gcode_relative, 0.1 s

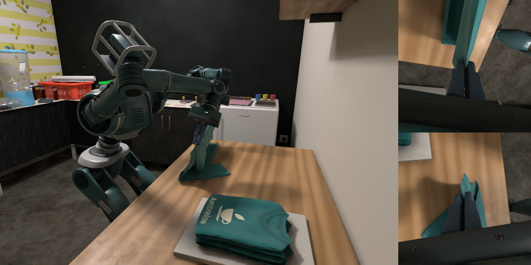R 464 -236 950, -17 -48 -86, -97 -6 22, 4. L 438 148 957, -21 -2 -98, -97 -6 21, 4. Base. Camera 691 -994 1223, -27 92 -29, 96 28 0

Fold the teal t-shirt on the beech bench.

T1 G91 G1 X6.5 Y-0.6 Z-5.5 A-0.1 B1.1 C0.1 S0.2
T2 G91 G1 X6.7 Y-0.9 Z-4.7 A0.1 B0.9 C0.2 S0.6
